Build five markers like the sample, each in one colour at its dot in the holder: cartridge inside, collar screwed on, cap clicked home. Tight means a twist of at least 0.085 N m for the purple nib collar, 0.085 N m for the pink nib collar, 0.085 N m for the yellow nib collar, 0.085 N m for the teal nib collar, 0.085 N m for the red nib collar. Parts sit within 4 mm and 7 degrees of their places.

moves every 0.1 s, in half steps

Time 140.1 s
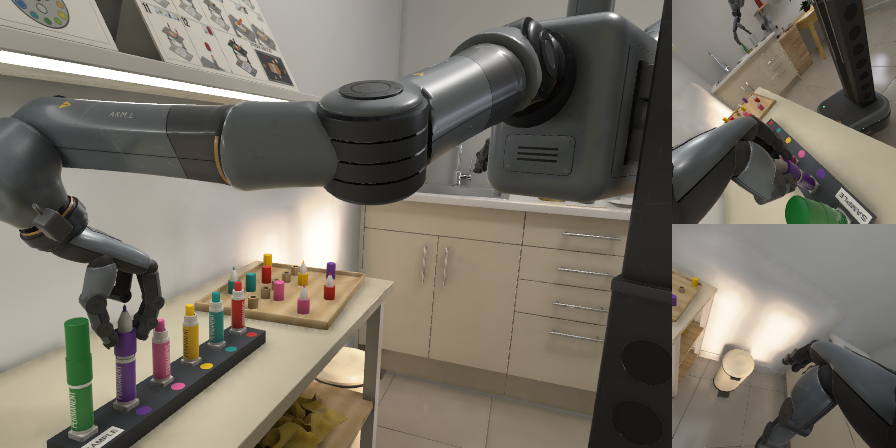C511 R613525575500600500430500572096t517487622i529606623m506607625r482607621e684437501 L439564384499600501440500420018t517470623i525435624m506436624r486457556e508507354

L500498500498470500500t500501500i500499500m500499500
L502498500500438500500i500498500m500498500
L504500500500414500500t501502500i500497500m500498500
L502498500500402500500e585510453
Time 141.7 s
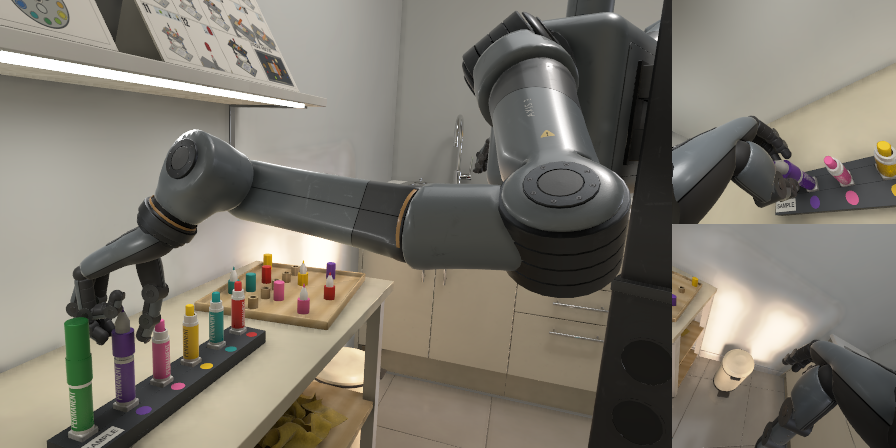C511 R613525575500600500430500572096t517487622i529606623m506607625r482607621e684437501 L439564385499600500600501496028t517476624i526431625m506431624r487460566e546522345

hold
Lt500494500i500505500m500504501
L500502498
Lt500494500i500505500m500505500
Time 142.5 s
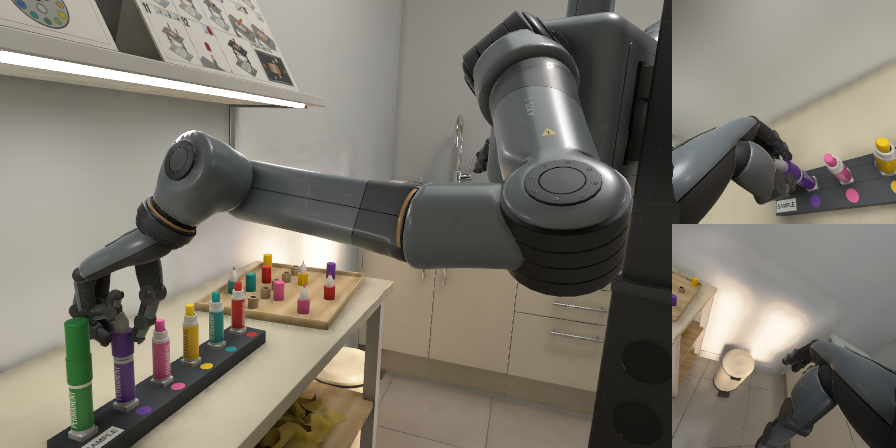C511 R613525575500600500430500572096t517487622i529606623m506607625r482607621e684437501 L439564385499600500600501491017t517469623i525435625m506436624r487460564e546521344

L500500500500564500500i499510497m500508497r500500497
L502502498500582498500r500500497
L502502498500592498500t502484495r500500497e463438478
L500502498500594500500r500500497
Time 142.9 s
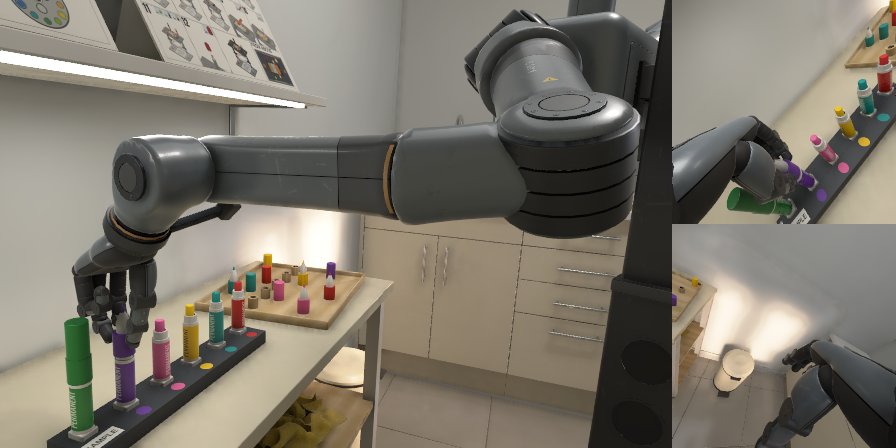C511 R613525575500600500430500572096t517487622i529606623m506607625r482607621e685437501 L440564384500600499575499434016t517469623i525436624m506436624r487460560e542509339

L498502500502596500500
L498500500502600498500r500499498
L500500500502604498500
L500502500502606498500
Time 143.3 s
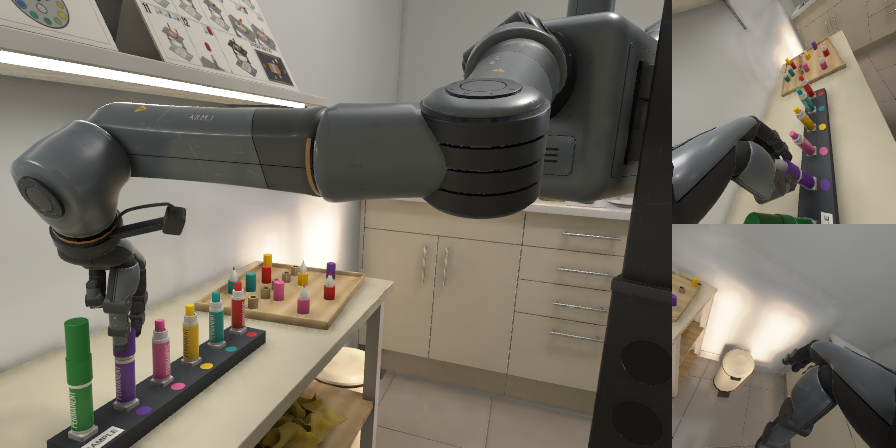C511 R613525575500600500430500572096t517487622i529606623m506607625r482607621e684437501 L440565384499600500509500400016t517469623i525436624m506436624r487459558e527507342

L500502500500606498500m500507498r500499498
L500500500500598498500
L500500500500584498500
L500500500500558500500
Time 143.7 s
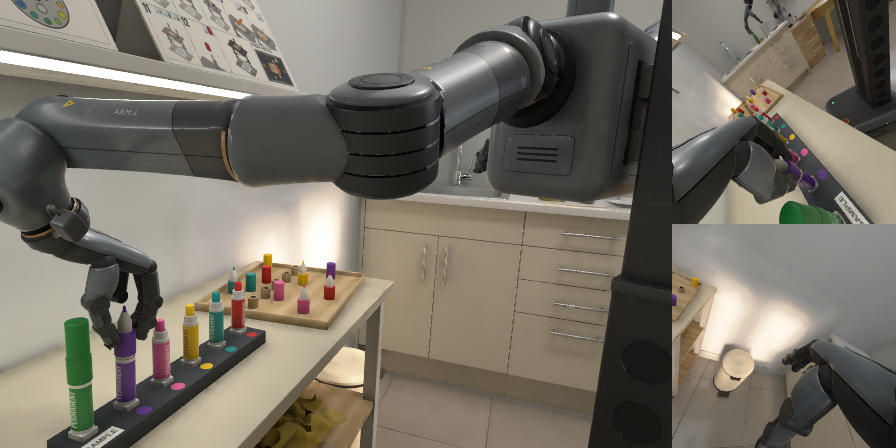C511 R613525575500600500430500572096t517487622i529606623m506607625r482607621e685437501 L439565384499600500445500417016t517469623i525436624m506436624r487458556e510505352

hold
L502500498498506498500
hold
L500500500500500500500
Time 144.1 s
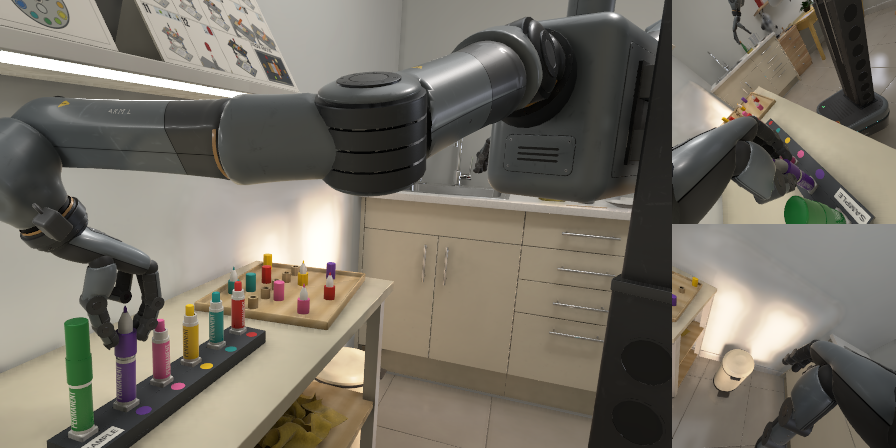C511 R613525575500600500430500572096t517487622i529606623m506607625r482607621e684437501 L440565384499600500440500420016t517469623i525436624m506436624r487458556e507505354

Lt501488496i500507498m500505498r500499500
Lt500496499i500502499m500502499r500499500
L500498500500494500500t500501500i500499500m500499500r500501500
L500498500500466500500t500501500i500499500r500501500e523496479
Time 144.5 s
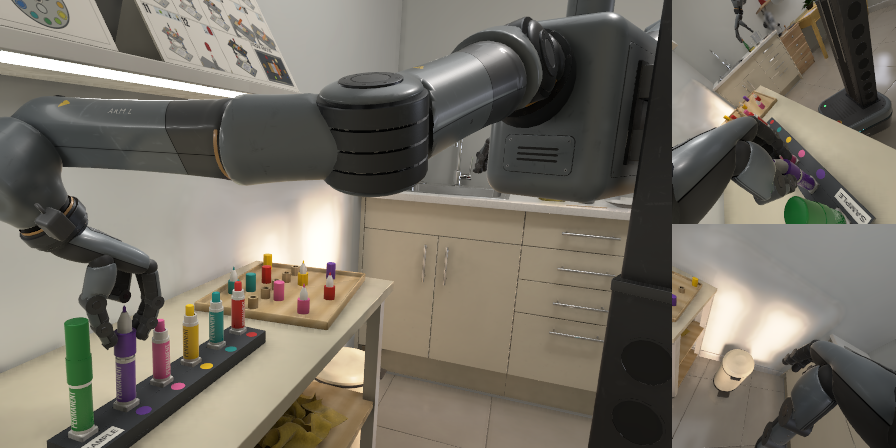C511 R613525575500600500430500572096t517487622i529606623m506607625r482607621e684437501 L439564384499600500445500417019t517471623i525435624m506435624r487458556e508505354

L500498502500436500500t500501500i500498500m500498500
L502498500500414500500t500502500i500498500m500498500
L502500500500400500500t500503500i500497500m500497500
L502500500500394502500
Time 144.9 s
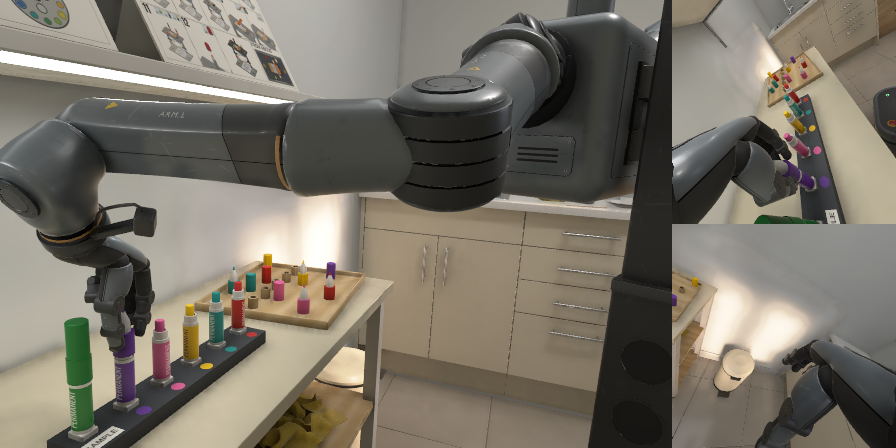C511 R613525575500600500430500572096t517487622i529606623m506607625r482607621e684437501 L439565384500600499508499400025t516473623i525432624m506432624r487458556e522506345

L500498500500394502500t500502500m500498500r500501503
L500498500500398502500t500502500r500501505
L500500502500404502500m500499500r500502506e569514486
L500500502500406502500r500501506e560536500
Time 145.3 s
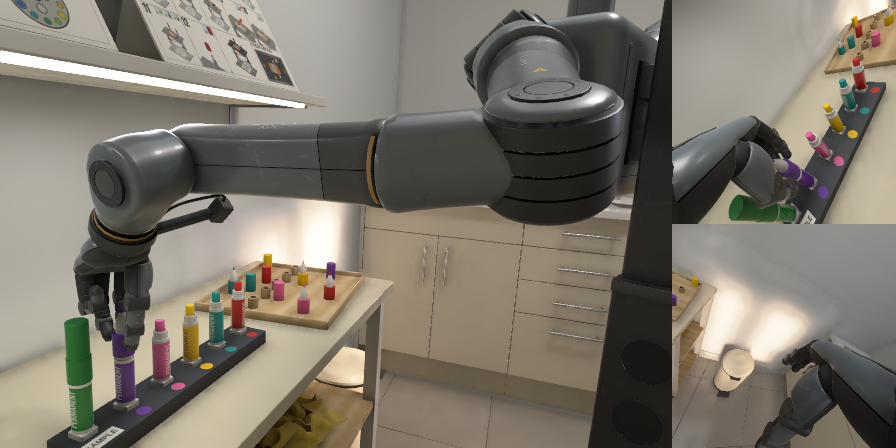C511 R613525575500600500430500572096t517487622i529606623m506607625r482607621e684437501 L440564384500600499574499433028t516475623i526431624m506431624r487460562e539507338

L500498502502404502500i500499500r500500505
L498498504502410502500
L498498504500418502500
L498500502498444502500r500500501
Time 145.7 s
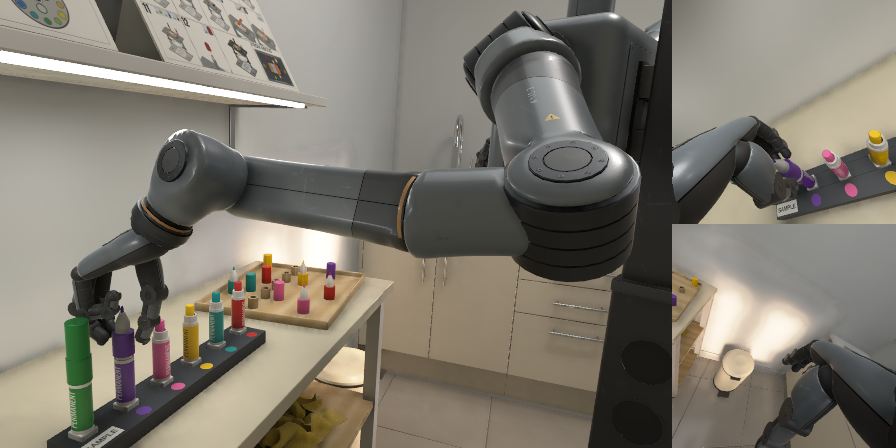C511 R613525575500600500430500572096t517487622i529606623m506607625r482607621e684437501 L440564385500600500600500490028t516475623i526430625m506431624r487460566e546518342

L498500502498476502500
hold
hold
L500500500500500500500
L500500500t500496500i500504500m500505500
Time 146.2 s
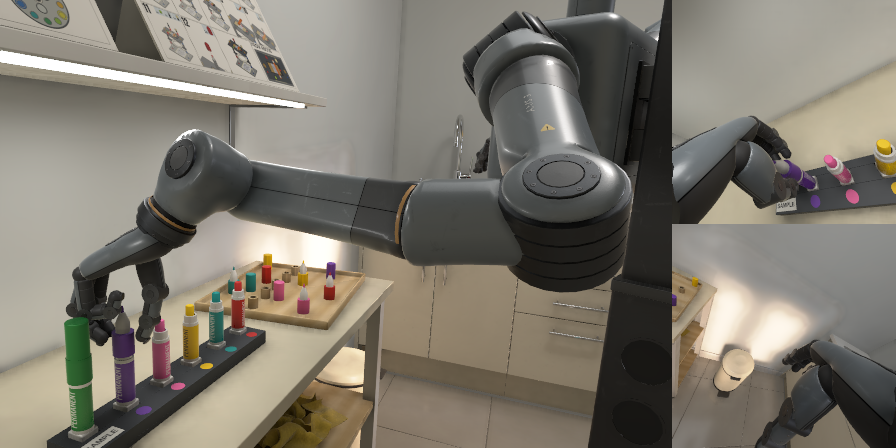C511 R613525575500600500430500572096t517487622i529606623m506607625r482607621e684437501 L439564385499600500600501496028t516476623i526430625m506431624r487460567e546520344

L500502500
Lt500496500i500504500m500505500
Lt500497500i500505500m500503500
Lt500501500i500499500m500501500
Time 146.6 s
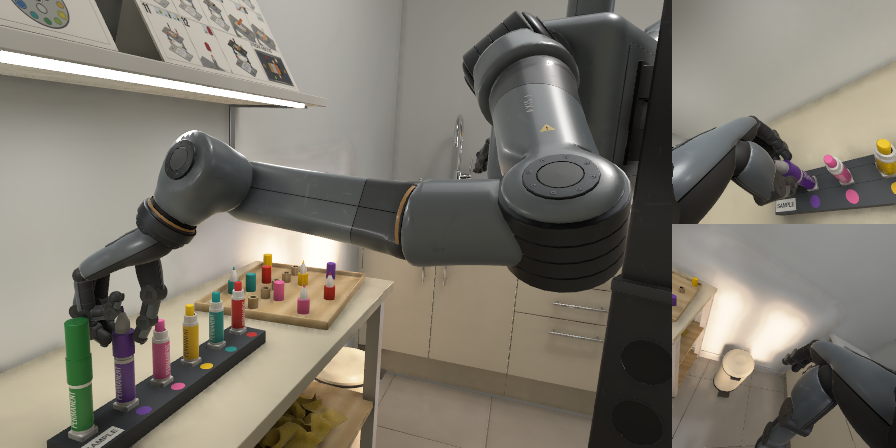C511 R613525575500600500430500572096t517487622i529606623m506607625r482607621e685437501 L439564385499600500600501496020t516472623i525435625m506436625r487460567e546520344

L500500500500506500500t501494498i500502499m500503498r500500499
L502502500500534500500t502488497i500504499m500505498r500500497
L502502498500564500500i500505499m500505498
L502502496500584500500t501489497i500505498m500505498r500500497
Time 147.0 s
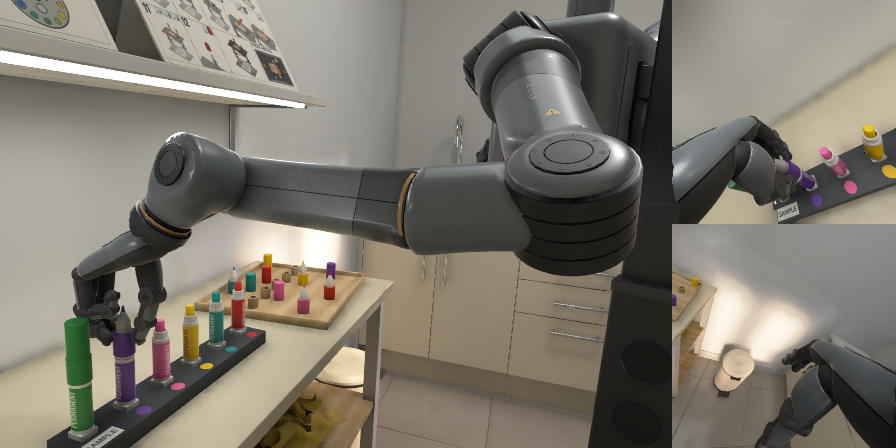C511 R613525575500600500430500572096t517487622i529606623m506607625r482607621e684437501 L440564385499600499596500471017t517470623i525435624m506436624r487460564e545515341

L500502498500592500500t500488497i499507498m500507498r500500497e465436478
L498502498500594498500t501486496i499508498m500507497r500500497
L498500500502596498500t501486496r500500497
L500500500502600498500r500500497
